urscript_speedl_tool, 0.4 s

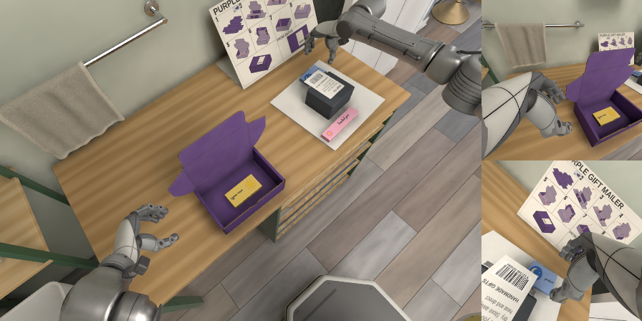R 215 720 763, 0 100 0, -73 1 69, 73, tips 11 6 134, 25 96 136, 7 96 135, -11 97 131. L -230 623 147, 47 82 32, 57 0 -82, 49, tips 13 -18 134, 25 -83 135, 7 -84 135, -11 -85 132. Base. Camera 1627, -8 89 44, 100 9 0

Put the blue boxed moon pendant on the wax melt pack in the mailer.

speedl(in_tool([0.001, 0.003, 0.093, 0.00, 0.00, 0.00]), a=5) # right
rq_move(75) # right
set_thumb([0.000, 0.000, 0.000]) # right
set_index([0.000, 0.000, 0.000]) # right
set_middle([0.000, 0.000, 0.000]) # right
set_ring([0.000, 0.000, 0.000]) # right
speedl(in_tool([0.000, 0.000, 0.000, 0.00, 0.00, 0.00]), a=5) # left
rq_move(134) # left
set_thumb([0.000, 0.000, 0.000]) # left
set_index([0.000, 0.000, 0.000]) # left
set_middle([0.000, 0.000, 0.000]) # left
set_ring([0.000, 0.000, 0.000]) # left
set_base([0.000, 0.000, 0.000])
